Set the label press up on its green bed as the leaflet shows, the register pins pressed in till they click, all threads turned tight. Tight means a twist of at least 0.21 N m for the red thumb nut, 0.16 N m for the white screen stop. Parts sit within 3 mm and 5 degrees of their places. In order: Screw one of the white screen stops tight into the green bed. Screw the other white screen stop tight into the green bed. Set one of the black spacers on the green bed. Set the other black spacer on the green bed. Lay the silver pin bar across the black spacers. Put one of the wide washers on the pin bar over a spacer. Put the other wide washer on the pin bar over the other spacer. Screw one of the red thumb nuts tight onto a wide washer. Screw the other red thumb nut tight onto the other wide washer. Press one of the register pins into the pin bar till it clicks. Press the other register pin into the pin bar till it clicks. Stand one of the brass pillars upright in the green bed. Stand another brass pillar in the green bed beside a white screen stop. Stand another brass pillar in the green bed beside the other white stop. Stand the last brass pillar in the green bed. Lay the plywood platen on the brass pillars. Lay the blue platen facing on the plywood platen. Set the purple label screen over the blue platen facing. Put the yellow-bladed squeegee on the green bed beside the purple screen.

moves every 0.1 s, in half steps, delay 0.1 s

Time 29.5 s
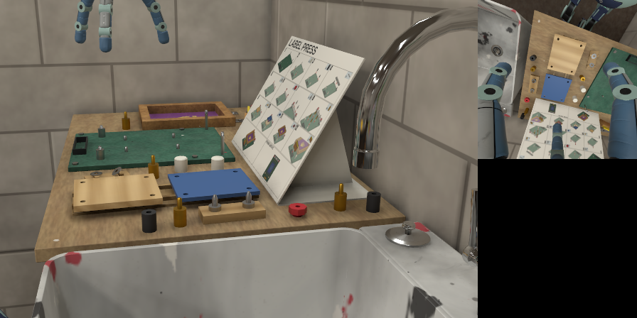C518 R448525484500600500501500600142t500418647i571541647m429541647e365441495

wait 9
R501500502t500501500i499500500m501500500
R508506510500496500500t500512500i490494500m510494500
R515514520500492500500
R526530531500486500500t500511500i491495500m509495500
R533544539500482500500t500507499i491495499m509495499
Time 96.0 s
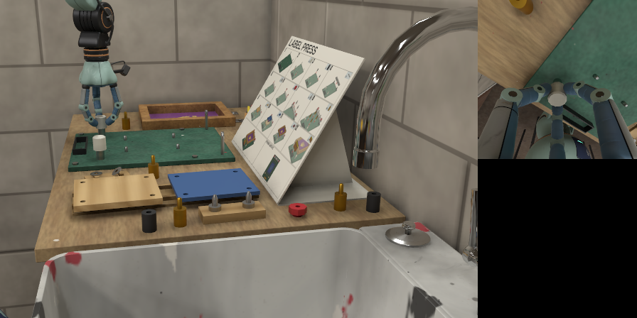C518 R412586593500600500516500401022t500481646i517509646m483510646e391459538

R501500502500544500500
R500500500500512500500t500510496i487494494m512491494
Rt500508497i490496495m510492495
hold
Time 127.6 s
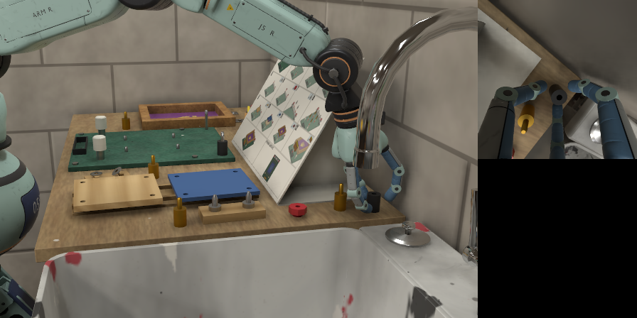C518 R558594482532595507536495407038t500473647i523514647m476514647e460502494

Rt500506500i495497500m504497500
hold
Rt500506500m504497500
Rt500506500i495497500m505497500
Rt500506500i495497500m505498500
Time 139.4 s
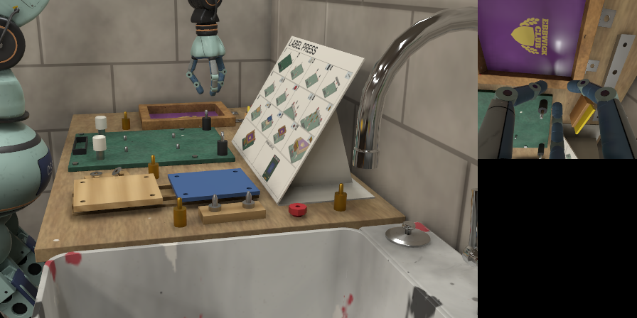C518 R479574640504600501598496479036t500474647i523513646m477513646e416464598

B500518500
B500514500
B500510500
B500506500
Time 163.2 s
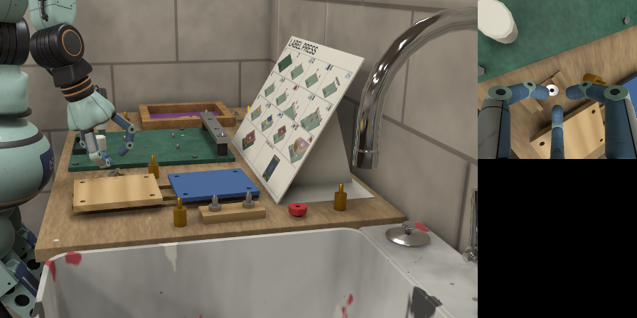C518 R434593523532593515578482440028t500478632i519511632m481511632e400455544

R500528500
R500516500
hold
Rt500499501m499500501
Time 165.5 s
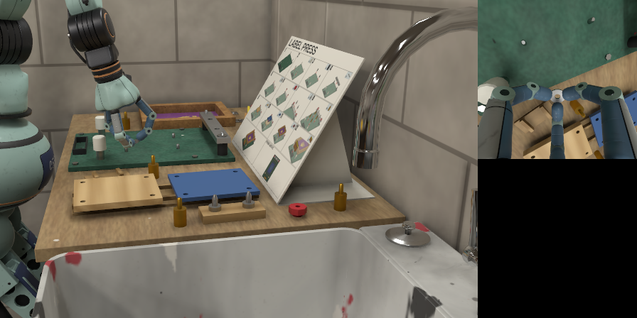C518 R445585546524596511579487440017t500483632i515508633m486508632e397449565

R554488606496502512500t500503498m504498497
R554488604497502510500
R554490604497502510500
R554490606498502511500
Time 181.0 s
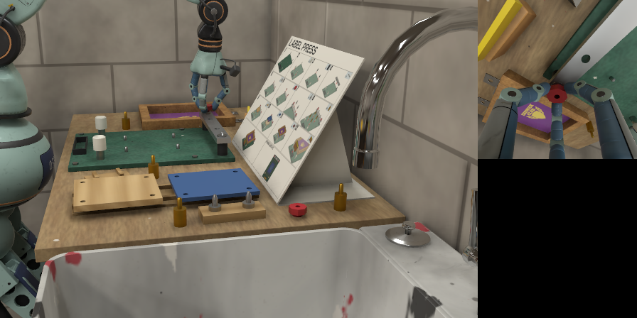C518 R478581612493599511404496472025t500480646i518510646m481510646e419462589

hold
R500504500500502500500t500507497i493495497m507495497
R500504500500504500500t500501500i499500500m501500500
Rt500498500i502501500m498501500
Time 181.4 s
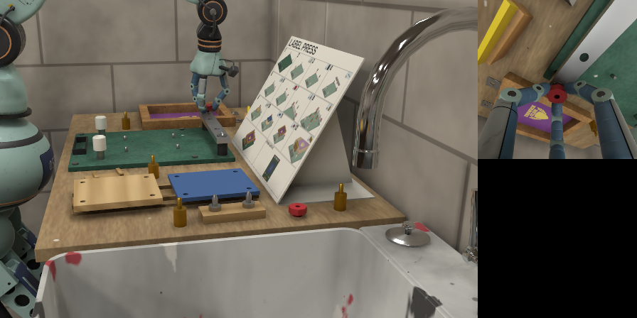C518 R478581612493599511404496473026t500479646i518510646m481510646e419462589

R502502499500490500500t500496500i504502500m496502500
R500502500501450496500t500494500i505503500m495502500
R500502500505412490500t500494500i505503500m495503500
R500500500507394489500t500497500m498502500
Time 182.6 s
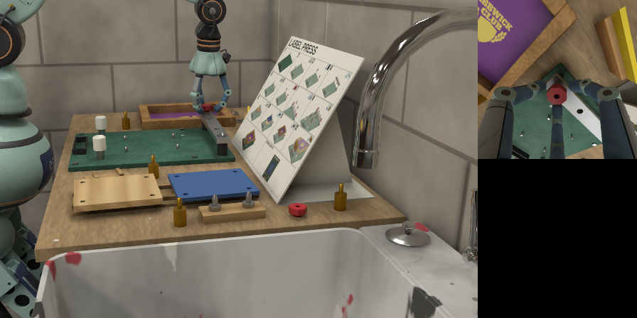C518 R478581612495600507558509419040t500472646i525514646m476514646e418462590

R500500500502392493500
R501502502504392492500
R501500502504390492500
R500498500502390493500
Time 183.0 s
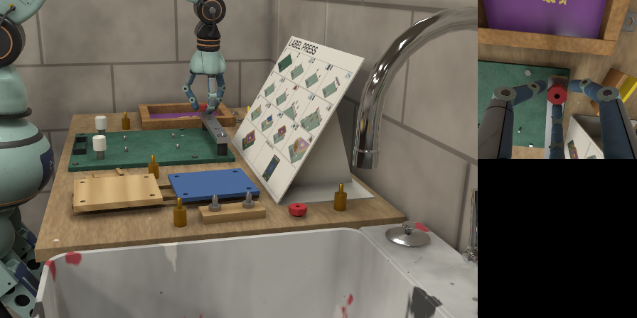C518 R478581612496600506599505488040t500472646i525514646m476514646e418462590

R498500501502392493500
R498500501502390493500
R500500500502388493500
R500500500501392496500
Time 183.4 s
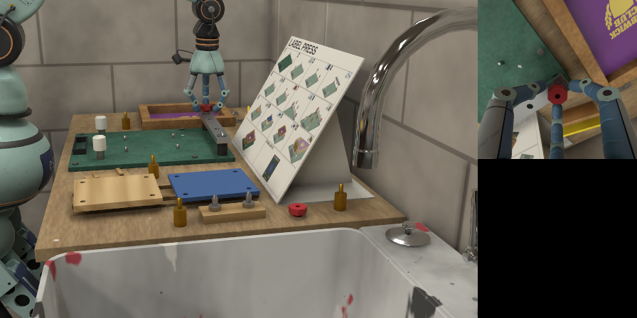C518 R478581612497600504569499573040t500472646i525514646m476514646e417461591

R500500500501390496500
R500500500501392496500
R500500500501388496500
R500500500499390496500
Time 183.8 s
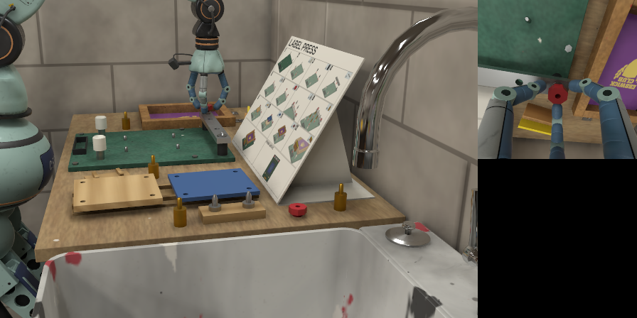C518 R478581612498600503502497600040t500472646i525514646m476514646e417461591

R500500500499390496500
R498500501499390496500
R498500501499392498500
R500500500499390498500
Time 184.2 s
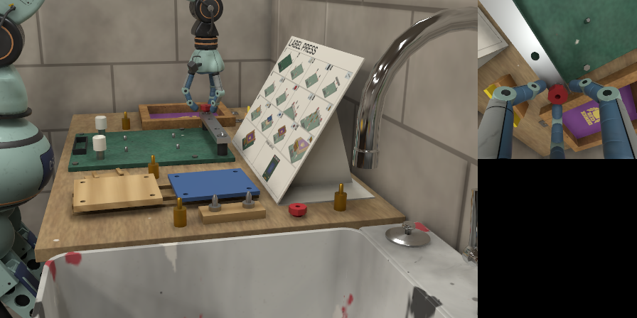C518 R478581612499600501421499561040t500472646i525514646m476514646e416461591

R500500500499398498500
R500500500499436498500
hold
R500500500500496500500
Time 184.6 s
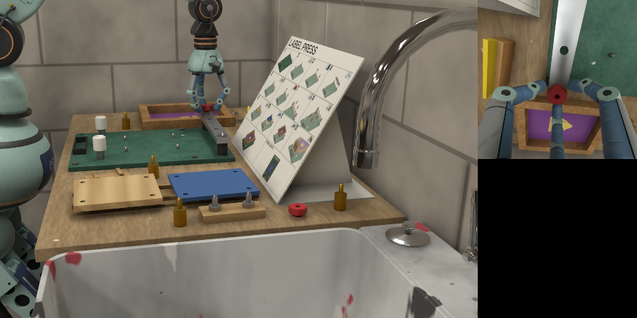C518 R478581612500600500401500516040t500472646i525514646m476514646e416461592

hold
hold
Rt500505500i497498500m503498500
hold
Rt500505500m503498500
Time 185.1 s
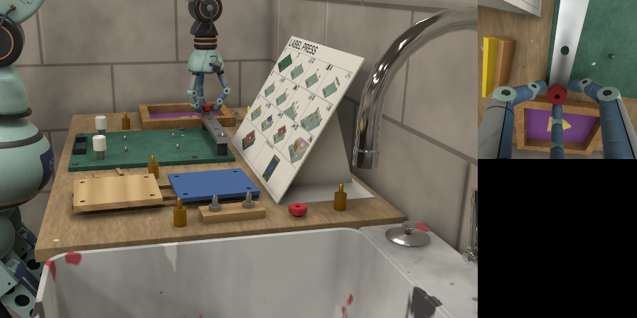C518 R478581612500600500401500516039t500473647i524514646m476513646e416461592

Rt500505500i497498500m504498500
Rt500505500i497498500
Rt500499500i497498501m504498501
R500500500t500499500i497498501m501500501
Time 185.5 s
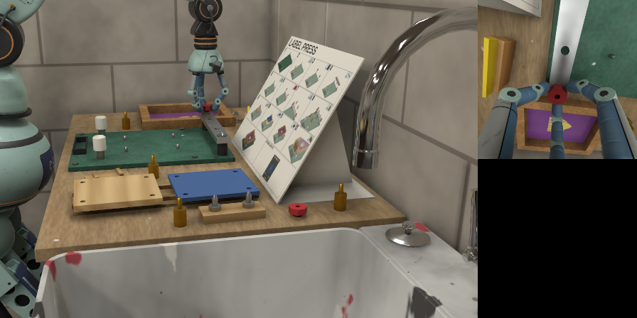C518 R478581612500600500401500516029t500479647i520511646m480511646e416461592

Ri496498500m499501500
Ri495497500
Rt500505498i494497497m507496497
Rt500509496i490495495m512493495
Rt500507498i493496496m510494497
R501500502500508500500t500507497i491495495m510494496
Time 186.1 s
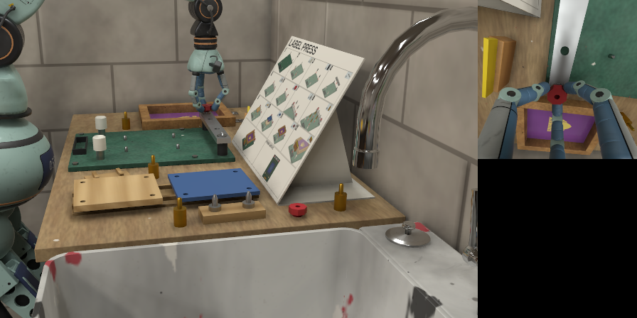C518 R478581612500600500401500516026t500479646i517510647m481511646e416461592

R501498502500548500500t500508497i489494495m512494495
R500500500500592500500t500509496i488494494m512493494
R500500500500610500500i486495493m512492494
R500500500500614500500t500510496i484494493m513490493
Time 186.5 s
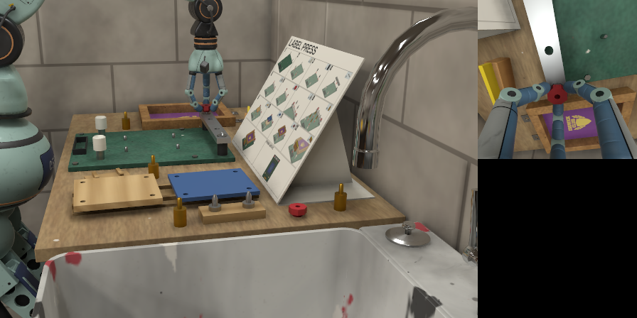C518 R478581612500600500426500567025t500479646i518509646m483511646e416461592

R500500500500614500500t500511495i483493491m515489492
R502498499500616500500t500512495i482493491m516489491
R502498499500614500500
R502500499500616500500
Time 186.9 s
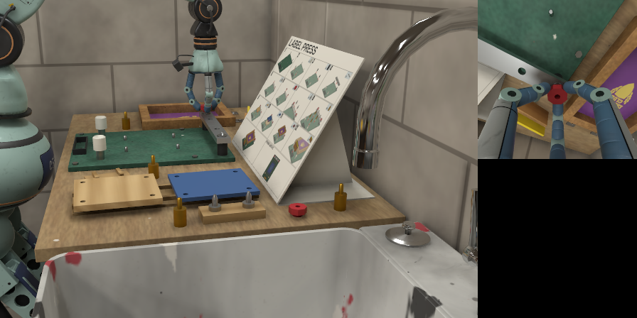C518 R478581612500600500503500600025t500480646i518509646m483511646e416461592

R502500499500614500500
R502498499500614500500i482494492
R502498499500614500500
R502500499500614500500
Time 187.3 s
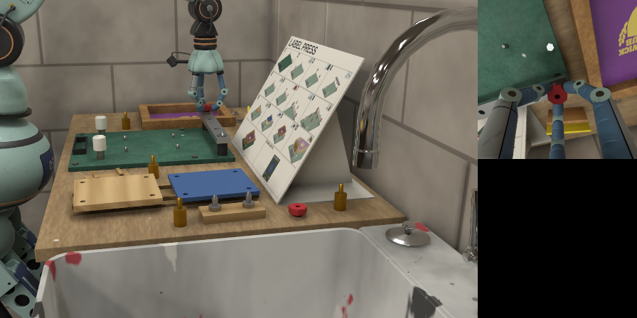C518 R478581612500600500578500563025t500480646i518509646m483511646e416461592

R502500499500614500500i481494491m515488491
R502498499500616500500
R501500497500616500500
R501500497500614500500
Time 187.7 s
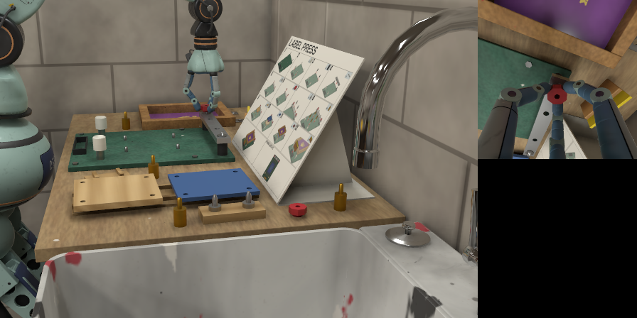C518 R478581612500600500598500482025t500479646i518509646m483511646e416461592

R499498498500616500500
R499500498500614500500
R499500498500614500500
R499498498500614500500i482495491
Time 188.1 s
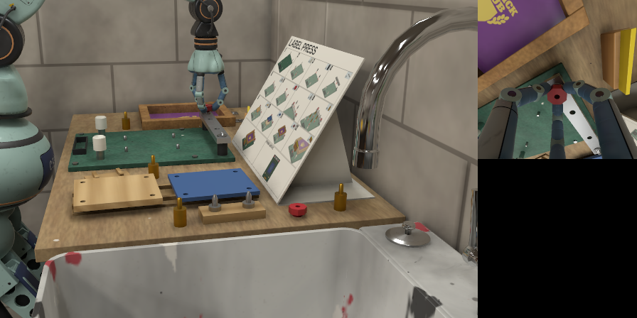C518 R478581612500600500559501419025t500479646i518509646m482511646e416461592

R499500498500616500500
R499500498500614500500
R499498498500616500500
R500498500498614501500
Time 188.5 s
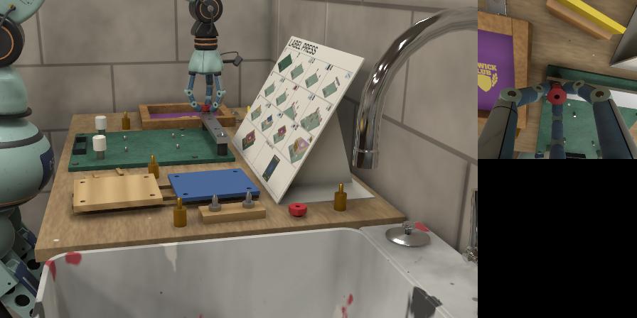C518 R478581612500600501476501403024t500479646i517509646m482510646e416461592

R498500501498612501500
R498500501499606498500
R500498500499566498500
R500498500500524500500
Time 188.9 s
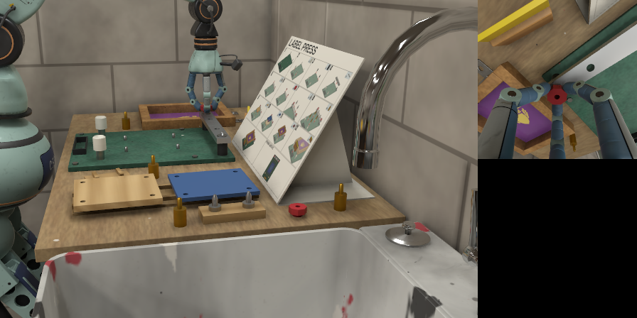C518 R478581612500600500413500451025t500479646i517509646m482510646e416461592

Rt501510496i485497494m514490493
Rt501508497i488498495m512492494
Rt501508497
Rt501508497
Rt501508497
R499498503
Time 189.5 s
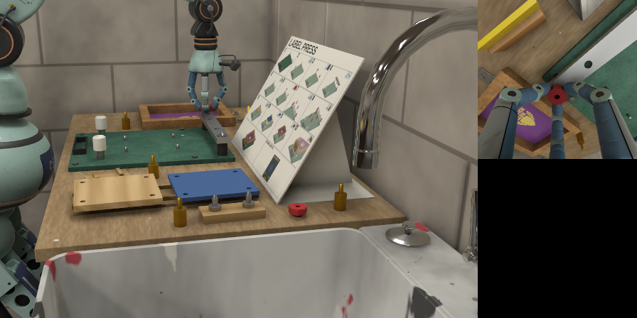C518 R478581612500600500412500453025t500479646i518510646m482511646e416461592

hold
Rt501509496i486497494m513491493
Rt501510495i485496493m515490492
Rt501512495i483495492m517489491
Rt500506498i491497497m509494496
R498498501500502500500t500499500i500500501m500499500
Rt500497500i502501500m498501500
R500498500500500500500t500496500i503502500m496502500
R500500500500472500500t500494500i505504499m494503500
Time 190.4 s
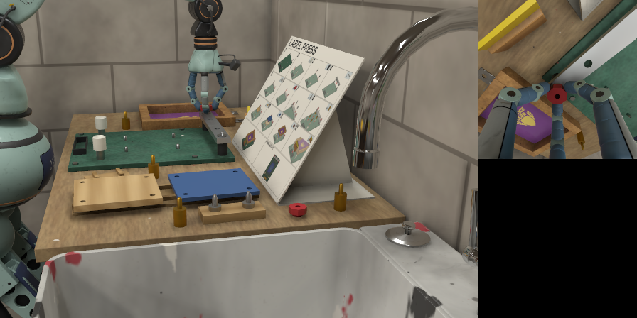C518 R478581612500600500411500454028t500478647i519510647m481511647e416461592

R500500500500424500500i505504499
R500500500500392500500t500497500m497502500
R500500500500384500500i502501500
R500500500500382500500
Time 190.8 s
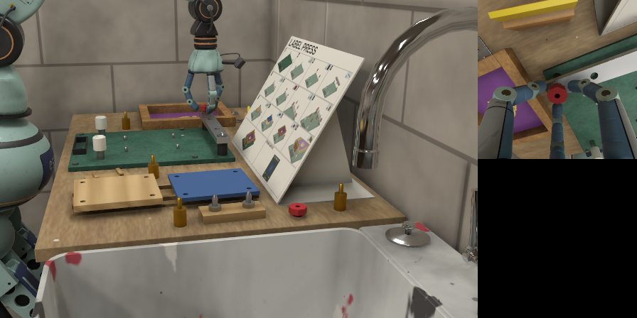C518 R478581612500600500444500417040t500472647i524514646m476514647e416461592

R500500500500380500500
R500500500500380500500
R500500500500382500500
R500500500500382500500
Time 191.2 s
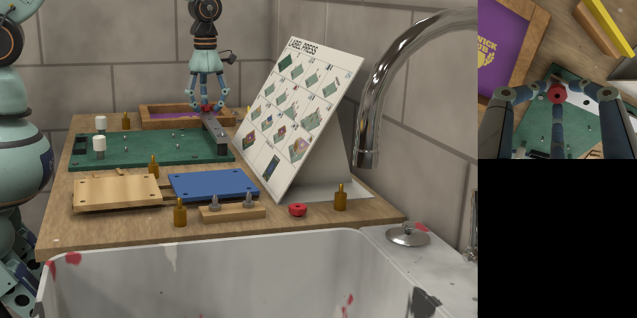C518 R478581612500600500540500408040t500472647i525514646m476514647e416460592

R500500500500382500500
R500500500500380500500
R500500500498382501500
R500500500498382501500
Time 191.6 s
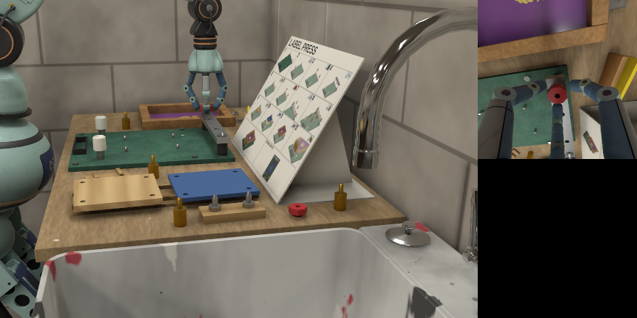C518 R478581612500600500597500475040t500472647i525514646m476514647e416460592

R500500500501384502500
R500500500501382502500
R500500500500382500500
R500500500500382500500
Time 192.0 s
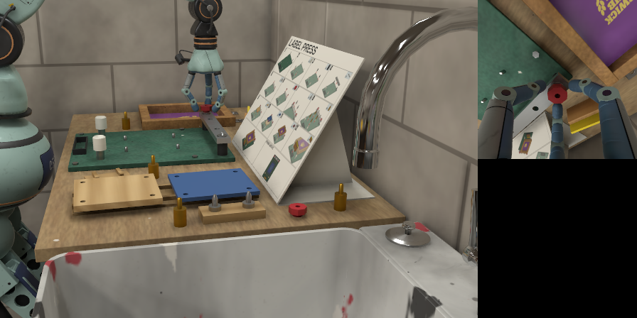C518 R478581612500600500581500559040t500472647i525514646m476514647e416461592

R500500500500380500500
R500500500500382500500
R500500500500380500500
R500500500500380500500
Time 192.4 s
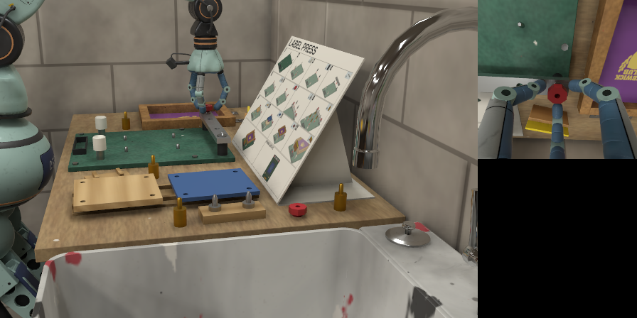C518 R478581612500600501503499600040t500472647i525514646m476514647e416461592

R500500500500382500500
R500500500500380500500
R500500500500382500500
R500500500500382500500
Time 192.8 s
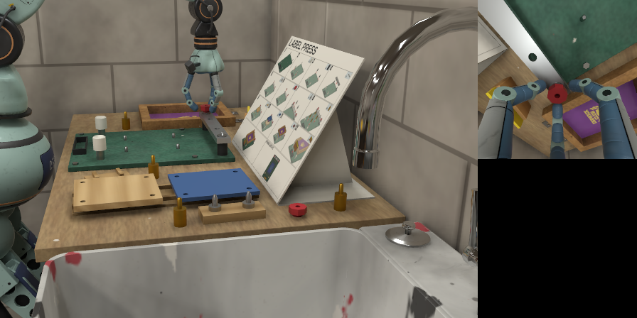C518 R478581612500600501431499573040t500472647i525514646m476514647e416461592

R500500500499382498500
R500500500499408498500
R500500500500456500500
hold
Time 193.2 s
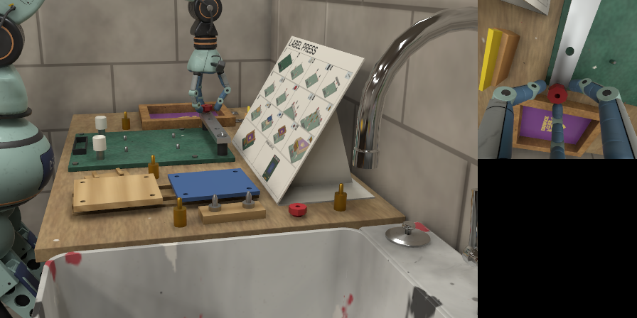C518 R478581612500600500400500496040t500472647i525514646m476514647e416461592

hold
Rt500505500i496498500m505497500
hold
Rt500505500i496498500
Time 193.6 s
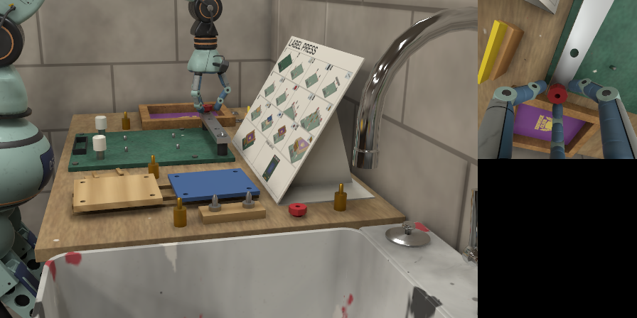C518 R478581612500600500400500495037t500474647i523513646m477513647e416461592

Rt500505500i496498500m505497500
Rt500505500i496498500m505497500
Rt500505500i496498500m500499500
Rt500499500i498499500m500500499
Rt500506497i494497497m508495496
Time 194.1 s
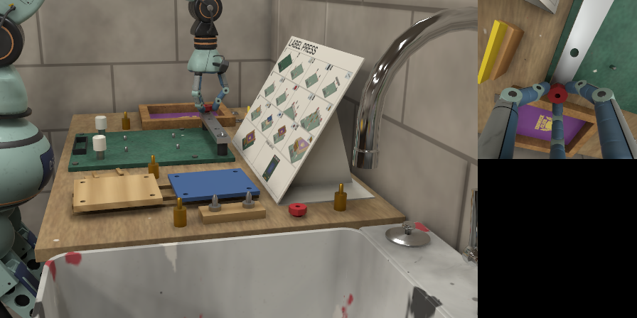C518 R478581612500600500400500495027t500479647i518511646m481511647e416461592

Rt500510495i489494494m514492493
Ri489493494m515491493
R500500500500508500500m513492494
R500500500500550500500i490494495
R500500500500594500500
R500500500500614500500t500510496i488494495m513492494
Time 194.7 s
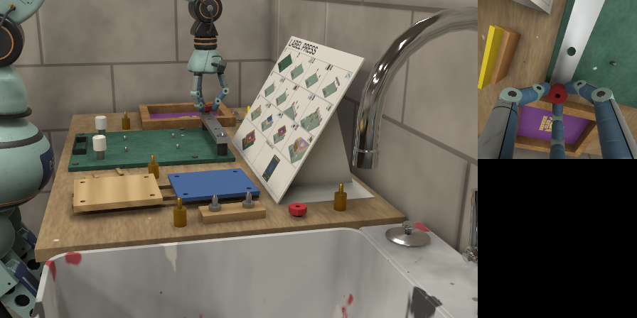C518 R478581612500600500402500521026t500480646i518510646m482511646e416461592

R499500498500618500500t500512495i486493494m514491493
R499500498500620500500t500513495i485492493m516490492
R500500500500618500500t500514494i484492492m517489491
R500500500500618500500
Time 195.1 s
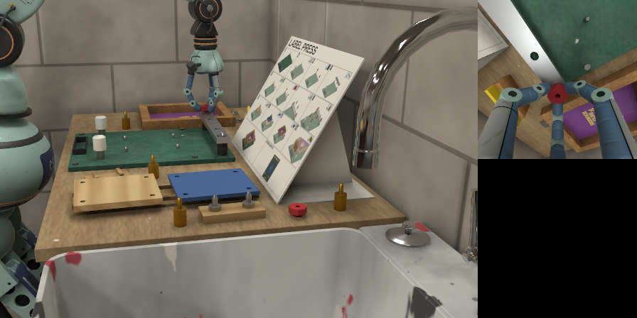C518 R478581612500600500454500589025t500480646i518510646m482511646e416461592

R500500500500620500500t500513494
R500500500500618500500
R500500500500618500500
R500500500500620500500
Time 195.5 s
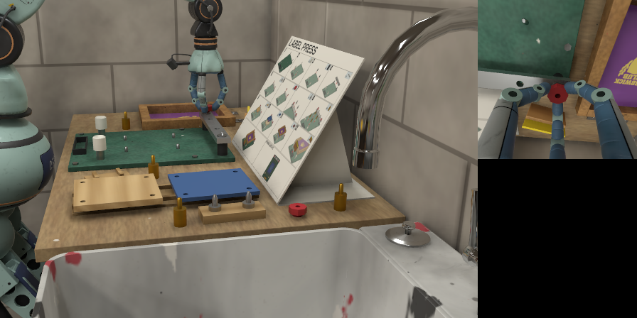C518 R478581612500600500541500591025t500480646i518510646m482511646e416461592

R500500500500620500500
R500500500500620500500
R500500500502620499500
R501500502502620499500
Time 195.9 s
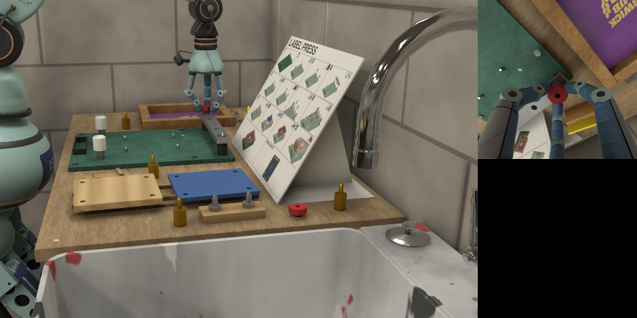C518 R478581612500600500597500525025t500480646i518510646m482511646e416461592

R501500502500620500500
R501500502500618500500
R501500502499618498500
R500500500500618500500
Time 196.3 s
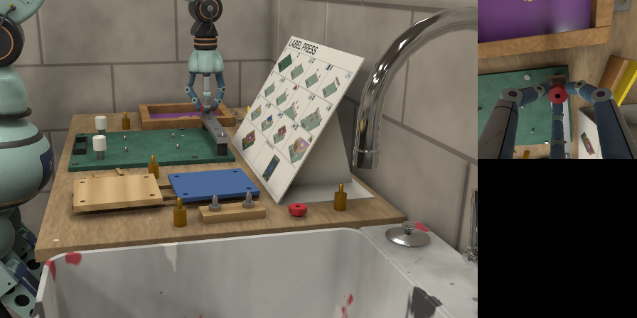C518 R478581612500600500579500439025t500480646i518510646m482511646e416461592

R502500499500618500500
R502500499500616500500m516489492
R502500499500616500500
R502500499500620500500
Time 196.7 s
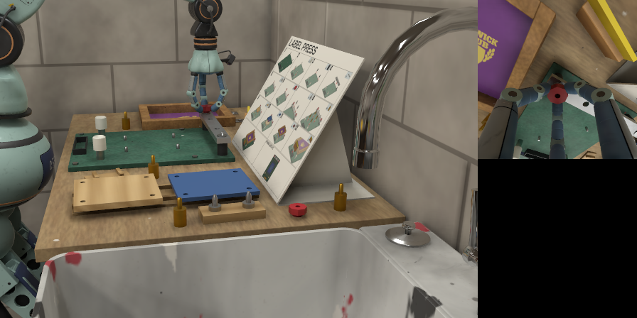C518 R478581612500600500502500400025t500480646i518510646m482510647e416461592

R500500500500618500500
R500500500499618498500
R500500500498610501500
R500500500500568500500
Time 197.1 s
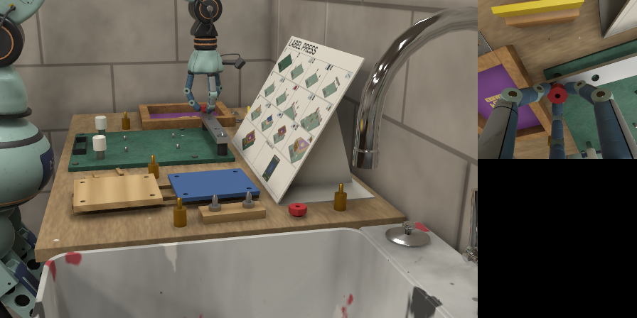C518 R478581612500600501431500428025t500480646i518510646m482510647e416461592

R502500499500524500500
Rt500511495i486493493m514491493
Rt500509496i489495494m511492494
Rt500508497i491495496m509494496
